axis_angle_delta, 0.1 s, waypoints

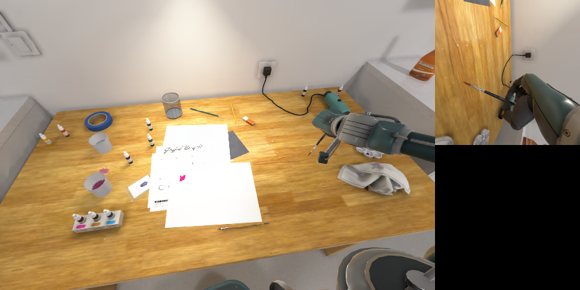R 458 -534 133, 16 -66 -74, 96 27 -3, 0, tips 18 36 106, 19 53 109, 7 44 64, -11 42 58, -22 41 52. Base. Head -17 50. Camera 125 -28 615, 62 -19 -77, -29 -96 0

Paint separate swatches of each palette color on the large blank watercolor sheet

position: 2.0 8.1 -0.4; rotation: 0.45 0.09 0.89 2.4; gripper: 0.0; thumb: 0.1 0.4 -0.2; index: 0.0 -0.3 -0.2; middle: 0.0 0.0 0.0; ring: 0.0 0.0 0.0; little: 0.0 0.0 0.0
base: 0.0 0.0 0.0
head: 0.6 0.1
